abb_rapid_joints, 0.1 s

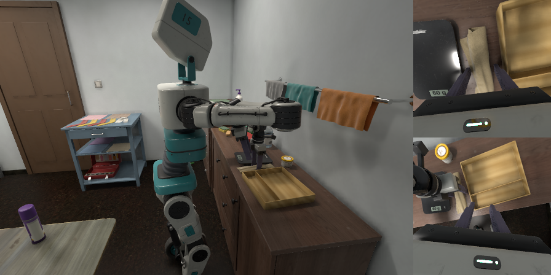R joints 95 42 -96 144 -109 89 -48, 337 -135 172, 33 1 -94, -46 -87 -17, 46. L joints 71 7 -91 78 -108 83 65, 451 -20 15, 0 0 -100, -13 -99 0, 70. Torso joints 396. Base. Camera -86 -929 588, 24 91 -35, 97 -26 -2
T_ROB_R: MoveAbsJ [95.5,42.0,-96.5,144.0,-108.9,88.8,-47.9], vmax, fine, tool0;
T_ROB_R: g_MoveTo 45.5;
T_ROB_L: MoveAbsJ [70.6,6.6,-91.1,77.7,-108.3,82.9,64.8], vmax, fine, tool0;
T_ROB_L: g_MoveTo 70.2;
Set_torso [396.4];
Set_base [0.0,0.0,0.0];

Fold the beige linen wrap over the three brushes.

T_ROB_L: MoveAbsJ [70.6,6.3,-91.1,77.4,-108.3,82.9,64.7], vmax, fine, tool0;
T_ROB_L: g_MoveTo 44.2;
Set_base [0.0,-0.1,0.0];
